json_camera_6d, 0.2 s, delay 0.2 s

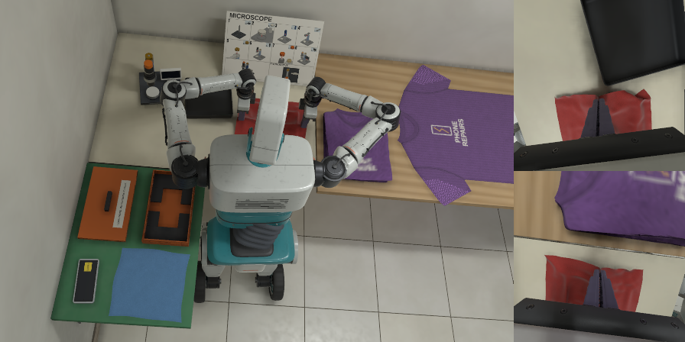R 203 -202 2115, -10 47 88, -6 88 -48, 3. L -66 -231 2098, -10 46 88, 5 -88 47, 2. Base. Camera 1789, 10 -47 -88
{"right": {"position": [0.203, -0.202, 2.115], "rotation": [0.993, 0.101, 0.061, -0.059, 0.876, -0.478], "gripper": 0.003}, "left": {"position": [-0.066, -0.231, 2.098], "rotation": [-0.993, -0.096, -0.065, 0.055, -0.880, 0.471], "gripper": 0.002}, "base": [0.000, 0.000, 0.000]}

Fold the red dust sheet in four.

{"right": {"position": [0.216, -0.269, 2.055], "rotation": [0.993, 0.102, 0.061, -0.060, 0.875, -0.480], "gripper": 0.000}, "left": {"position": [-0.057, -0.298, 2.036], "rotation": [-0.993, -0.098, -0.066, 0.055, -0.879, 0.473], "gripper": 0.002}, "base": [0.000, 0.000, 0.000]}
